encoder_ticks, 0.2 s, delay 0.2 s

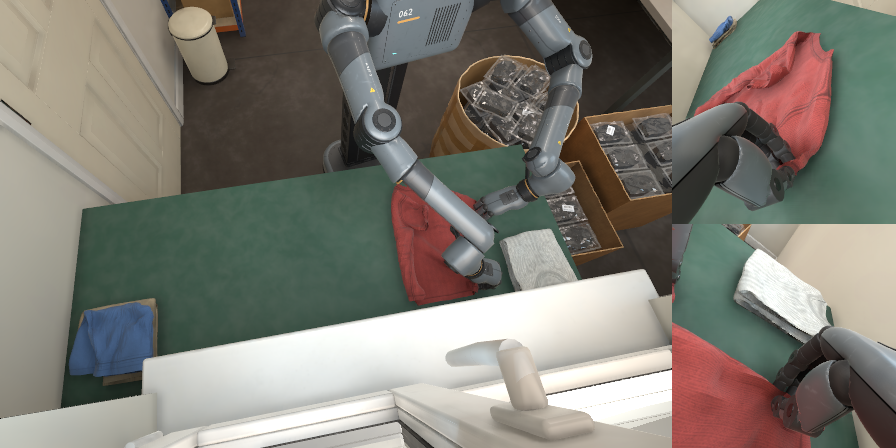R joints 73 20 -80 39 114 -42 -49, 712 -21 17, 4 0 -100, 41 91 1, 0, tips 17 39 121, 24 55 123, 6 56 124, -13 54 121. L joints 41 47 -51 93 91 -63 -55, 541 100 16, 0 -1 -100, 5 100 -1, 0, tips 17 -45 119, 25 -59 123, 6 -57 123, -13 -56 121. Torso joints 644. Base. Camera 796 -481 974, -35 13 -93, 33 94 1
2881,2270,1133,2493,3348,1568,1493,0,17,39,121,24,55,123,6,56,124,-13,54,121,2518,2578,1469,3105,3083,1331,1421,0,17,-45,119,25,-59,123,6,-57,123,-13,-56,121,644,0,0,2048

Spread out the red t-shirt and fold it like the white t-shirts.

2877,2256,1142,2468,3349,1562,1477,4,17,35,123,24,55,124,6,56,125,-13,51,121,2519,2574,1465,3096,3080,1331,1416,3,17,-38,122,25,-57,124,6,-57,124,-13,-54,121,643,0,0,2048
